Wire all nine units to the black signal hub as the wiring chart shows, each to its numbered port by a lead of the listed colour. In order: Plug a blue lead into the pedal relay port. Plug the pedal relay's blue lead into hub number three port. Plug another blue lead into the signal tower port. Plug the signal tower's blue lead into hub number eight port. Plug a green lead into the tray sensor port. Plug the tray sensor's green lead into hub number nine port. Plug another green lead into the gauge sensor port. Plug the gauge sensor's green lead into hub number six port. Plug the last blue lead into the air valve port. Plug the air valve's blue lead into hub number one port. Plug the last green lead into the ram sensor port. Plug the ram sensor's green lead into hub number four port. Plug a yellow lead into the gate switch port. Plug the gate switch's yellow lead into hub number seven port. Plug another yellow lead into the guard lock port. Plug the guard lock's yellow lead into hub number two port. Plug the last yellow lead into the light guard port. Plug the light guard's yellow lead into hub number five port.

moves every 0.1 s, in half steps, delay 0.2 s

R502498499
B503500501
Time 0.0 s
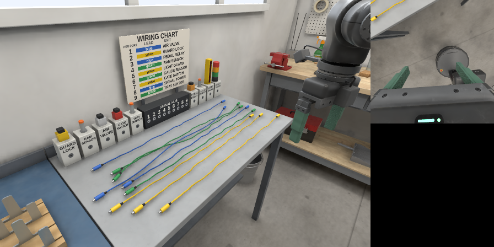C530 R570566348500600500590500544110e651498304

B509501503
B518503507
B528505510
B537506513
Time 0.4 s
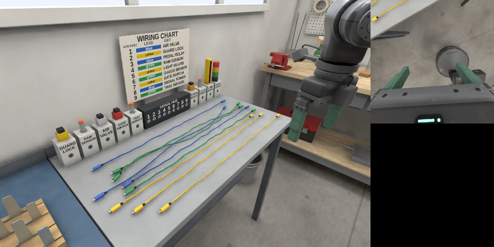C530 R569566349500600500590500545110e650498305

B545507516
B552509519
B558510521
B563511523
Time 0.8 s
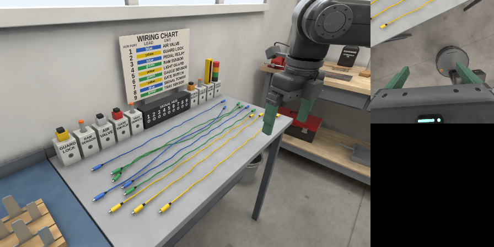C530 R555566357500600500588500548110e640498315

B566511525
B568512525
B570512525
B570512525
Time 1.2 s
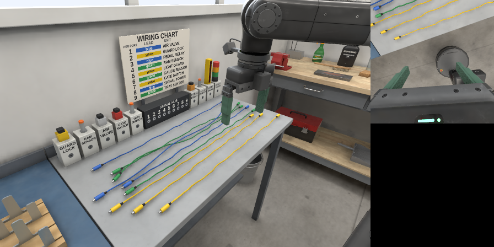C530 R532566368500600500584500554110e620498332

R503500501 B568512525
B565511524
B561510522
B556509520
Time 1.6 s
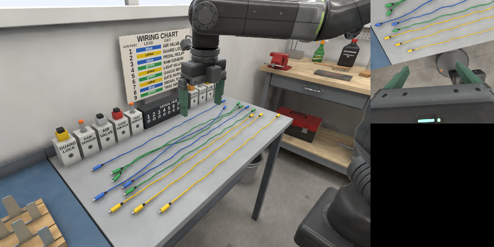C530 R507566379500600500580500560110e597498350

B549509518
B542507516
B534505513
B525504509
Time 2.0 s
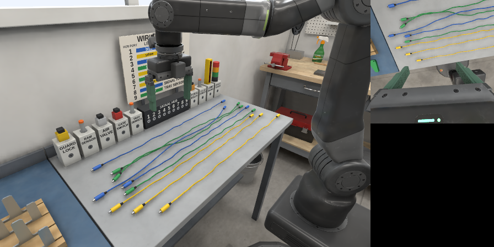C530 R486566386500600500576500565110e578498363

B515503505
B506501502
hold
hold
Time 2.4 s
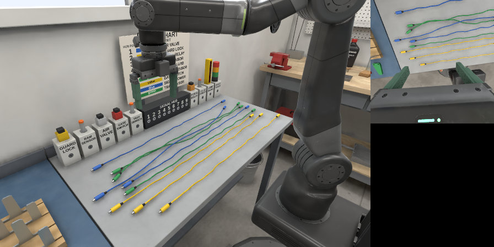C530 R478566389500600500575500567110e568498368

hold
hold
R517506526500508500460
R535514554497518499460
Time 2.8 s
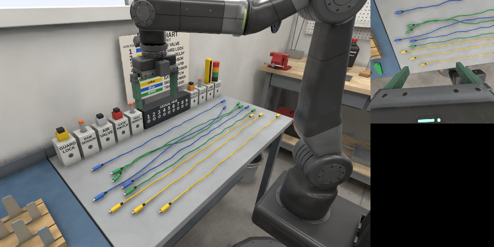C530 R478566389500600500575500567110e568498369

R548520579497522499460
R554526592497522497460
R559528600497524499460
R560528604499524498460
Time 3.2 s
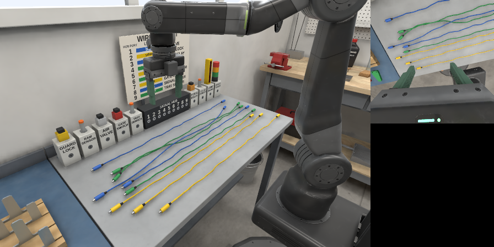C530 R485570401501600498582500557072e570497371

R561530606503524501460
R560532604505524503481
R561530606509524503500
R561530606512524504500
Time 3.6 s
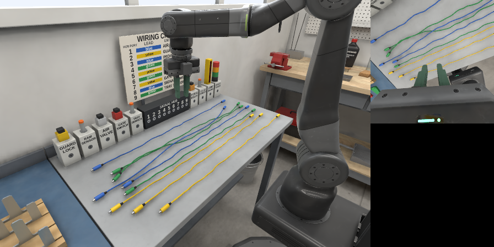C530 R497576423501600498591500541021e573497376

R561530606514524504500
R561530606516524503500
R562532608515524501500
R562532608515524501500
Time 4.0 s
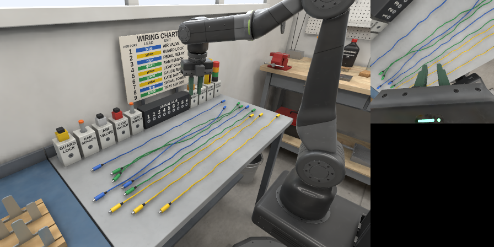C530 R510583446498600505597501525021e575497381

R560530609515524501500
R559530607515524501500
R561530606513524500500
R561530606512524498500
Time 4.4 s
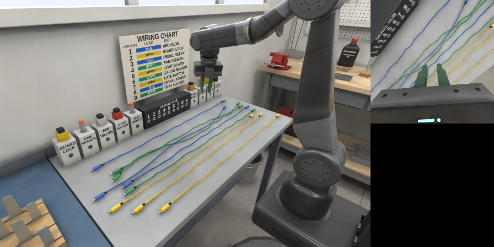C530 R522589466499599514600500509021e574498389

R560530609510524499500
R559532607510524499500
R558536605508524499500
R557542601506522500500
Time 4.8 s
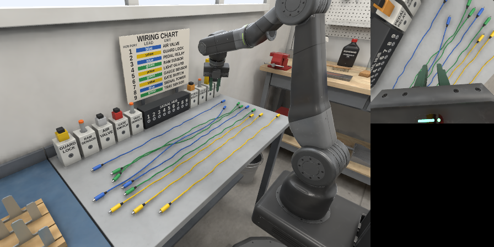C530 R536597492502598522599500489021e572502401

R553556594504524499500
R548570585504524499500
R540582575504522499500
R534586564502522499500
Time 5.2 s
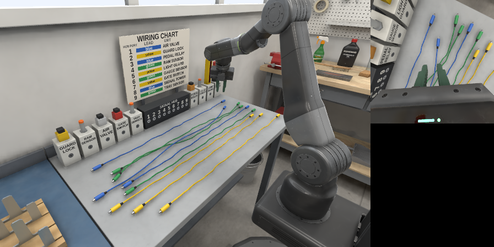C530 R548608513507597524596500472021e569510417

R527576548502520499500
R520558535502516499500
R510530518502510499500
R502510506
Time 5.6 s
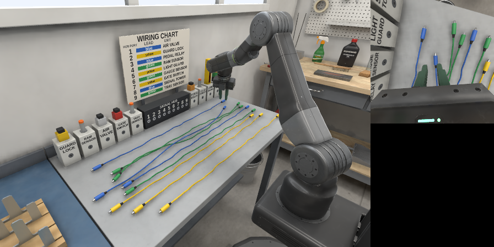C530 R555625525511597523590500457021e567521433

hold
hold
hold
hold
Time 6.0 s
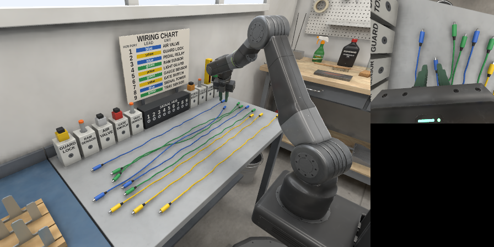C530 R556627527512597523589500455021e566524436

R501498496
R501496496
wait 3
R508520493
R515542489
R514552491
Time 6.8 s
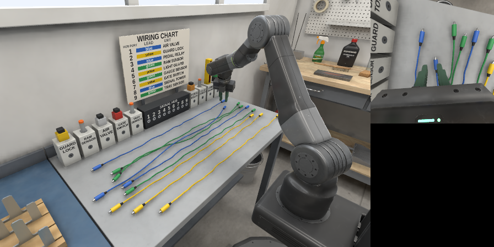C530 R556627527512597523589500455021e567524436

R507544496
R503526497
hold
hold
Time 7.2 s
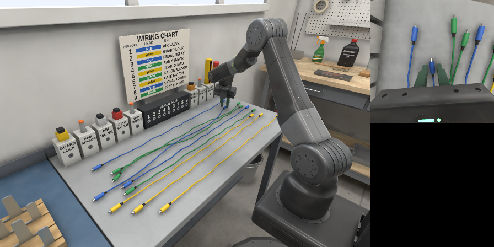C530 R558637526512597523589500455021e566527439

hold
hold
R499502496
R499504496501500502500
R499506498
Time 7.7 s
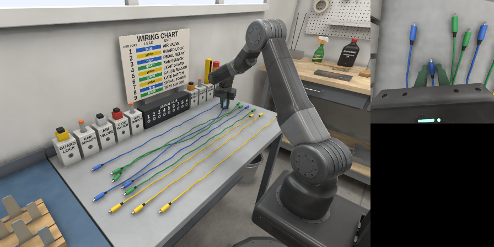C530 R558638526512597523589500455021e566527439

R501506497
R499498498
hold
hold
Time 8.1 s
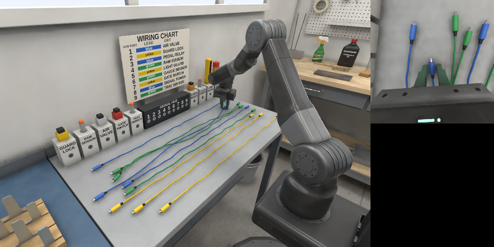C530 R558639525511597523589501455021e566527439

R501498497
hold
hold
R501498497500500500479
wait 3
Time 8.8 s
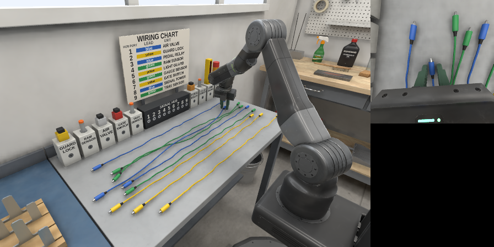C530 R558639525511597523589500455021e566527439

hold
hold
hold
hold
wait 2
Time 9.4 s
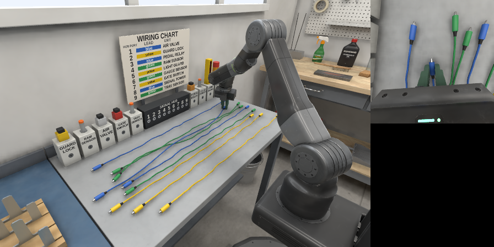C530 R558639525511597523589500455011e566527439

R499472498500494500500
R499444498500488500500
R501422496500476500500
R500416494500462500500
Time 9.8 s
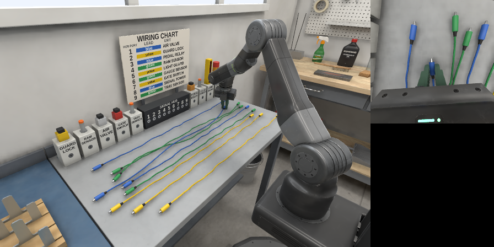C530 R558637526511597523590500456011e567526438

R498418488500454500500
R494428477500454500500
R484448465500454500500
R471468457500452500500
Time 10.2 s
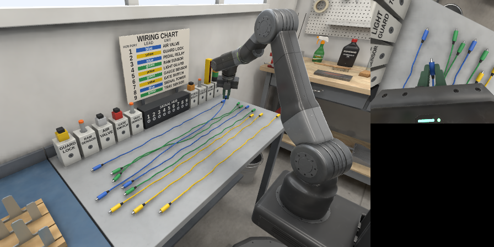C530 R558620524505597525598500480011e571518431

R451490460500452500500
R432504466500452500500
R416516482500452500500
R411524498500452500500
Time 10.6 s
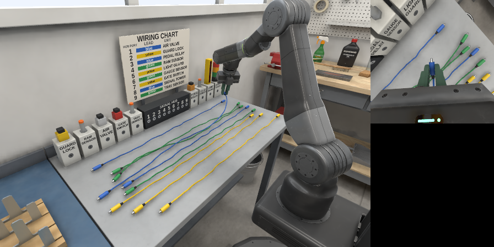C530 R552613517496597526599500515011e572512423

R414532514500452500500
R423536522501452502500
R440538522501454502500
R455538522501460502500
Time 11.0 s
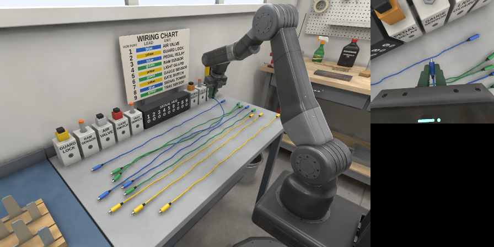C530 R533618516488597522587500548011e565517426

R468540519501476502500
R477538514500490500500
R487522506
R496506501
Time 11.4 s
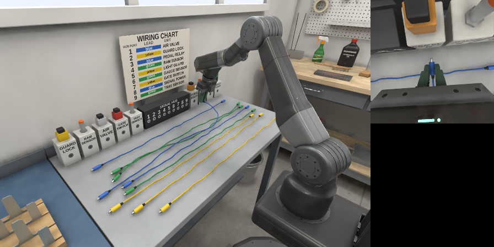C530 R523627521481597518571501571011e559525434

hold
hold
hold
hold
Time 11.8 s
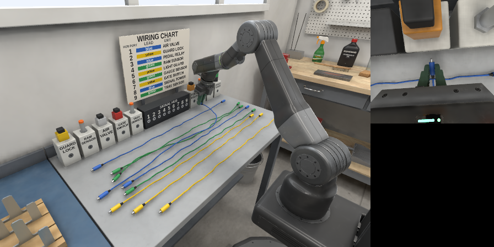C530 R521630522481597518570500571011e558527435

R493496504
R487496511499500498500
R483498512
R487498511
R489498510500500500500
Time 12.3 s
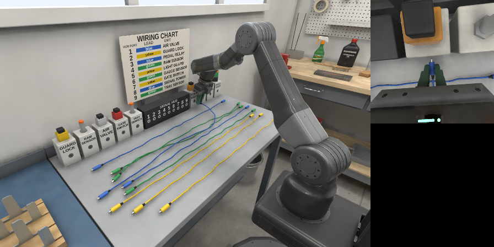C530 R519630524482597517570500571011e557529436

R487496513
R485496513
R484496516
hold
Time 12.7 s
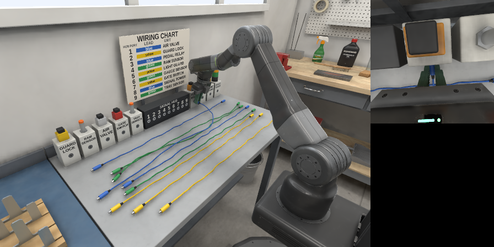C530 R517630526483597516570501572011e555532438

hold
R497496503
R500496500
hold
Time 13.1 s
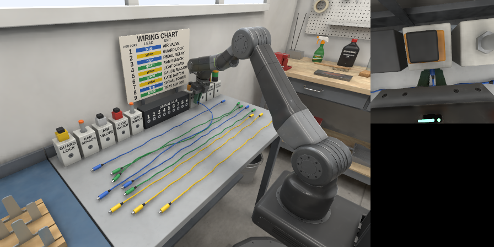C530 R516630527483597516570501571011e554533439

R500496500
hold
hold
R501498497500500500500
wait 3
R501498497500500500510
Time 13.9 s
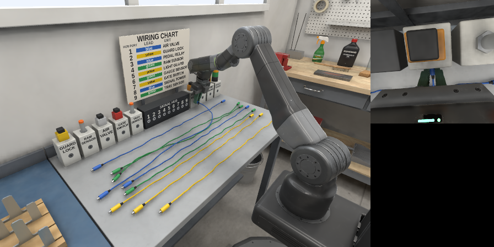C530 R516630527483597516570500571011e555532438

hold
hold
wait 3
R504488492
R512466479503500501500
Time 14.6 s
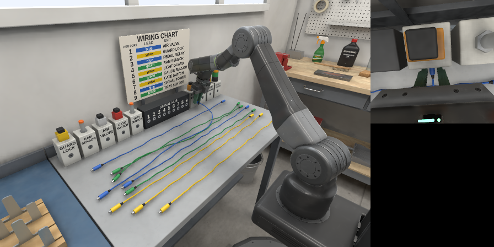C530 R517630526483597516570500571021e555532438

R514448455503498501500
R503446421500490500500
R482458396500482500500
R464476386500474500500
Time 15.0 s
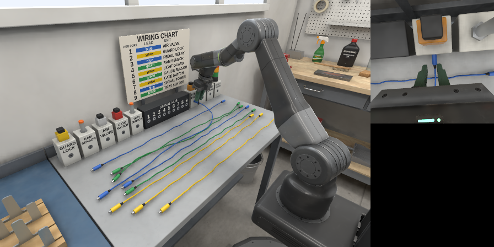C530 R518624522482597517570500572021e558526434

R450490382500468500500
R443496382500466500500
R440496385500466500500
R437498388500464500500
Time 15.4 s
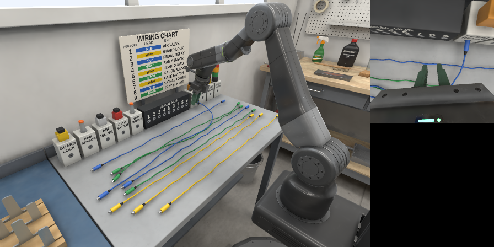C530 R510619496479597513553500585021e559515419

R435500389498464501500
R435500387498466501500
R435498389498466501500
R433498390501466502500
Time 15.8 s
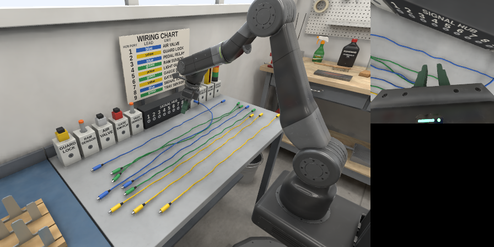C530 R498619475476597509532500595021e556510407

R433498390501466502500
R435500389498466501500
R436500391498466501500
R436498391500466500500
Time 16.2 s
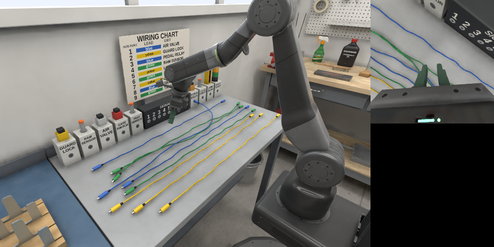C530 R482619449475597502505499600021e552508397

R435498389500466500500
R435498389498464501500
R436500391498466501500
R436498393498466501500
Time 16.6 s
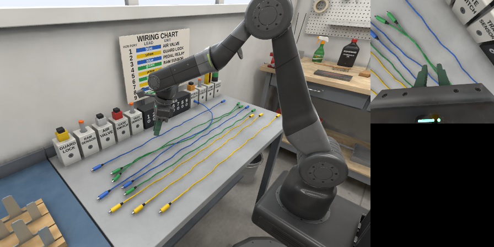C530 R468619425476597496480499598021e547508388

R436498391499466503500
R436498391499466503500
R436502391499466503500
R438512392498466501500
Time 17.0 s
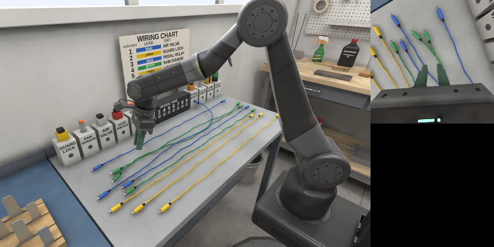C530 R454619402477597489456500590021e540511380

R442524395500466500500
R446538402500466500500
R455546412499470503500
R466544431499474503500
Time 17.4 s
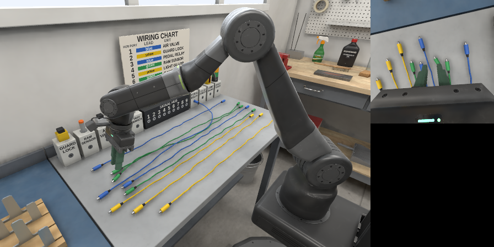C530 R440623379481597484434500576021e531517371

R478532455499480503500
R490516478498488501500
hold
hold
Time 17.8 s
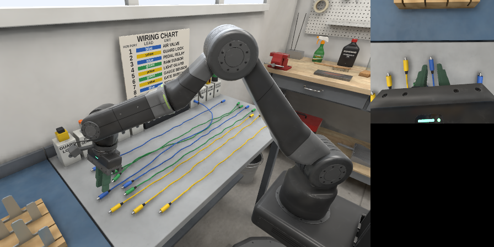C530 R433632366484597480422500563021e522525365

hold
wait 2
R505498503
hold
hold
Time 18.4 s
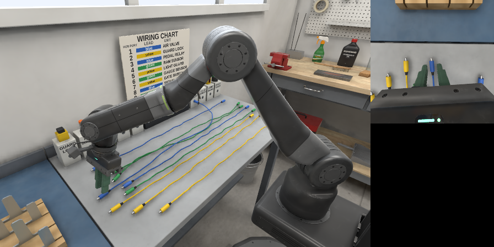C530 R433632366484597479422500562021e521525365

hold
R503510501
R504524501
R504530501
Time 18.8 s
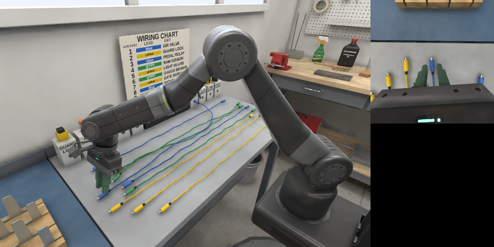C530 R434632366484597479422500562021e521525365

R503526501
R502516499
R502508499
hold
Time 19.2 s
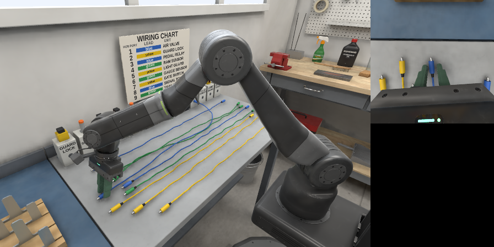C530 R434638366484597479422500562021e519528365

hold
R504498501500500500478
hold
hold
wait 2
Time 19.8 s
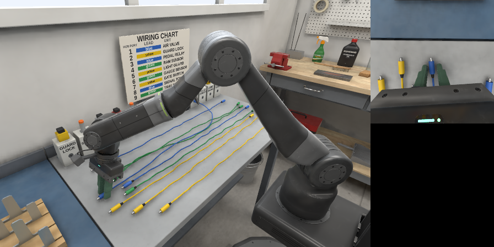C530 R434639366484597479422500562021e518528365

hold
R502498499
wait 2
R502474499500508500500
R503450501500518500500
R510432505501532502500
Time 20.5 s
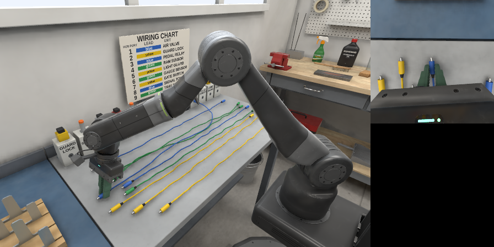C530 R434639366484597480422500562011e518528365

R518432511501542502500
R537432530500548500500
R557438550501550497500
R573444573501550497500
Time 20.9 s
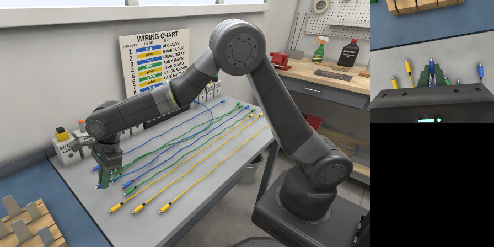C530 R435627368479596484437500578011e526521364

R579456585501550497500
R581468595501550497500
R577480603501550496500
R571492609501550496500
